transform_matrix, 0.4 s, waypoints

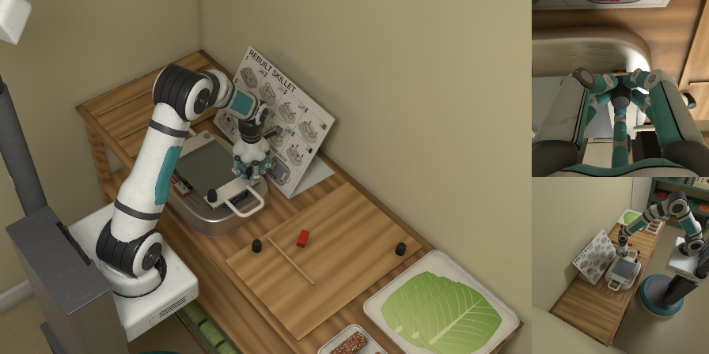R 554 182 121, 1 0 -100, -85 -53 0, 24, tips 0 -19 146, 19 -6 146, 12 16 146, -12 16 146, -19 -6 146. Base. Camera -269 -794 1556, 44 49 -75, 77 -64 4
matrix: 0.534 -0.846 0.005 0.554 -0.846 -0.534 -0.001 0.182 0.004 -0.004 -1.000 0.121; gripper: 0.024; thumb: 0.000 -0.019 0.146; index: 0.019 -0.006 0.146; middle: 0.012 0.016 0.146; ring: -0.012 0.016 0.146; little: -0.019 -0.006 0.146
base: 0.000 0.000 0.000

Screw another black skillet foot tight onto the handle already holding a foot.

matrix: 0.528 -0.849 0.005 0.553 -0.849 -0.528 -0.002 0.181 0.004 -0.003 -1.000 0.120; gripper: 0.028; thumb: 0.000 -0.021 0.146; index: 0.021 -0.007 0.147; middle: 0.012 0.018 0.146; ring: -0.013 0.019 0.146; little: -0.020 -0.006 0.146
